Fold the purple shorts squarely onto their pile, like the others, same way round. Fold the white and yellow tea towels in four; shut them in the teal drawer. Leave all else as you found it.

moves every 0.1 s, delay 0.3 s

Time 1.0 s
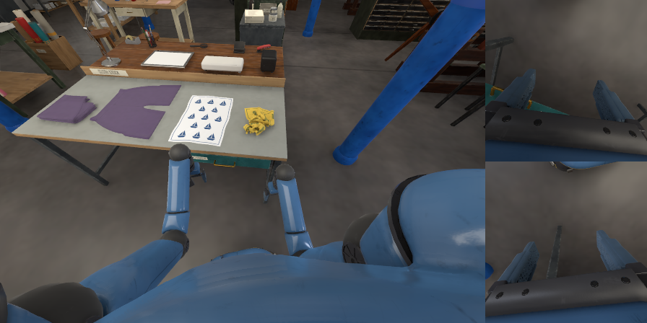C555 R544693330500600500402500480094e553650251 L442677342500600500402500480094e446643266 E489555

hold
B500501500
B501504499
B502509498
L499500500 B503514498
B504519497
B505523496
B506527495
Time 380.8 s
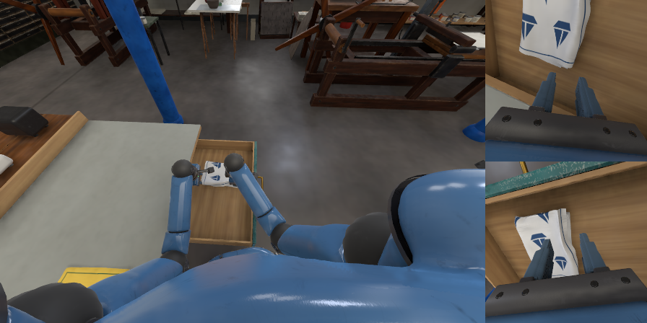C555 R494679346501598522493522403044e538646272 L447679347501594535499535406034e447647251 E489555

R498482486509500500500 L497482487505501500500
R498481486508500500500 L497482486504501500505
R497480485508499499500 L497482485504501500500
R497481485508499499503 L497482486504501500500
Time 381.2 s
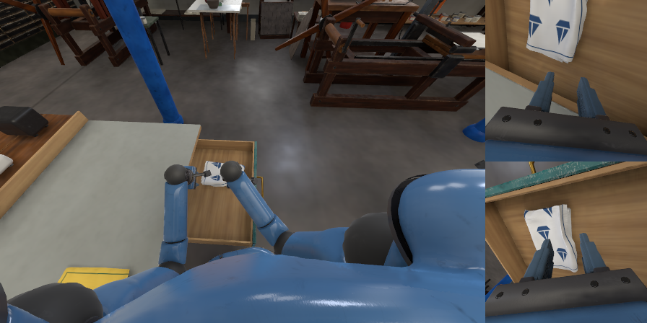C555 R493671340502594535494535406044e541648265 L446671342502591542498542409039e447649244 E489555

R497485487507500499500 L497485488504501500500
R498489490505500500500 L497488491
R499493493503499500500 L498493494501500500500
R499496496 L499496497501500500503
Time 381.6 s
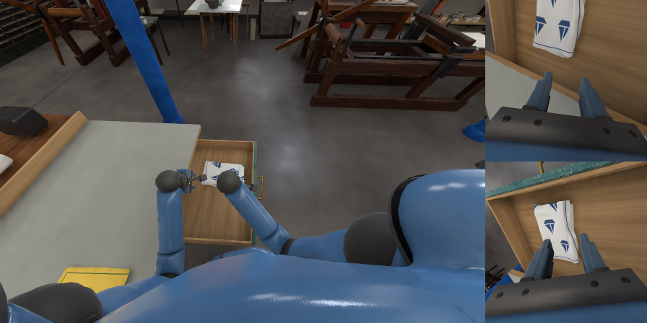C555 R492663333503589546495546411044e543649260 L444663336503588548496548412044e447649238 E489555

R499498499 L500498499
R500499500
hold
hold
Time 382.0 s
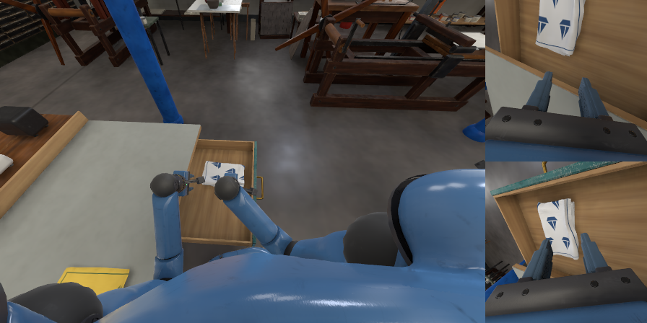C555 R491660330502587550496550413047e544649258 L443660333503587550496550413044e447649235 E489555

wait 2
B498501502
B492504510
B482509522
B471513535
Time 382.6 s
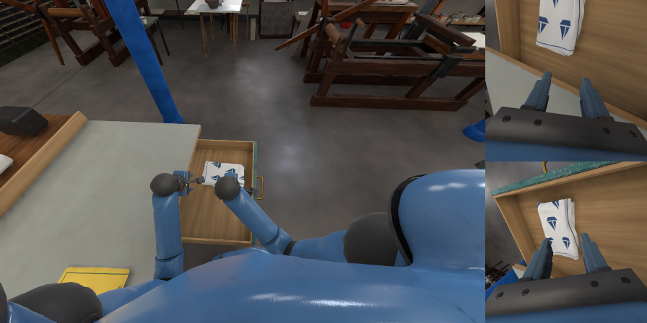C555 R492660330502587549496549413047e544649258 L443660333503587550496550413047e447649235 E489555

B461517547
B455520555
B451521559
B450521560
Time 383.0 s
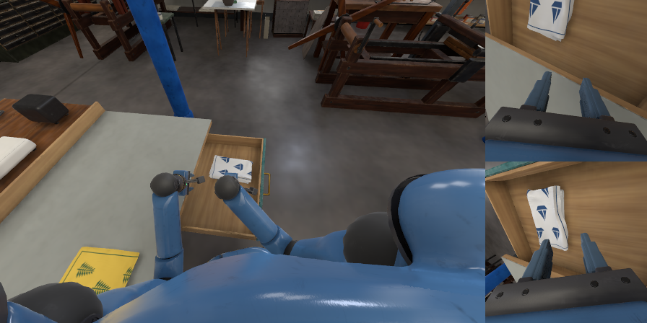C556 R491660330502587549496549413047e545649258 L443660333503587549496549413047e447649237 E489555

B453520558
B458518553
B465514544
B474511533
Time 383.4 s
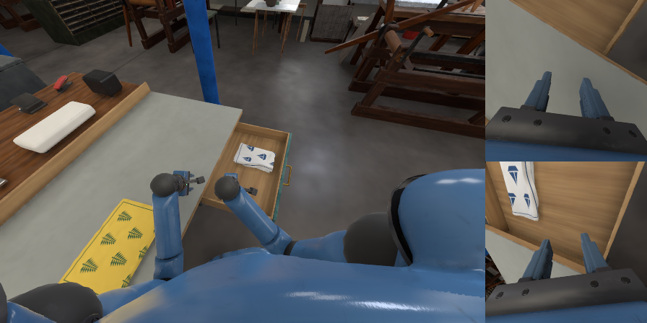C555 R492660331503587549496550413047e547649260 L444660333503587550496550413047e448649240 E489555

B485507520
hold
hold
hold
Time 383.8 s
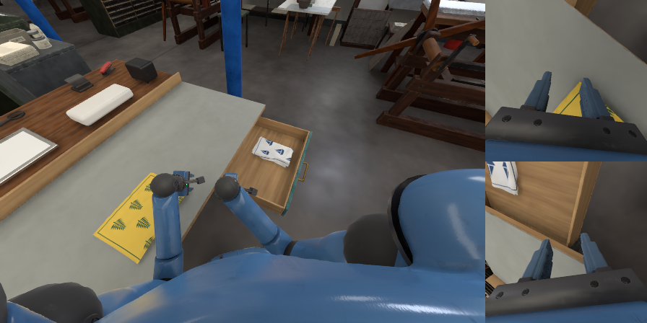C555 R492660331503587550496550413047e545649260 L444660334503586550496550414047e448650238 E489555

hold
hold
hold
hold
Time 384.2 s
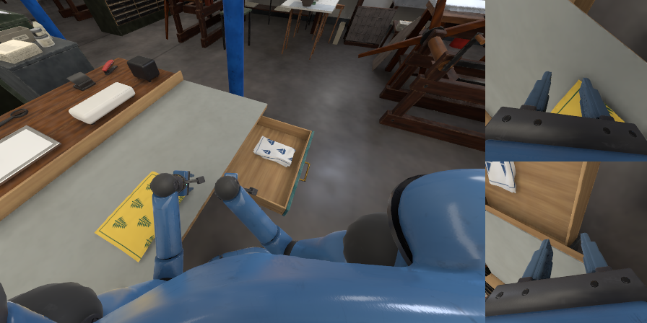C556 R491660330502587549496549413047e544649257 L443660333503587550496550413047e446649234 E489555

hold
hold
L500500500
hold
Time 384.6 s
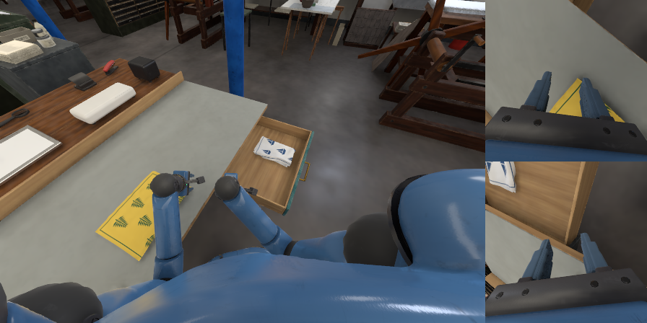C555 R492660331502587550496550413047e545649259 L444660333503587550496550413047e447650236 E489555

R497499499 L497499500
R493500499499501500500 L493500501499501500500
R488500499498502500500 L488500502498502500500
R482500499498503500500 L483500504497503501500
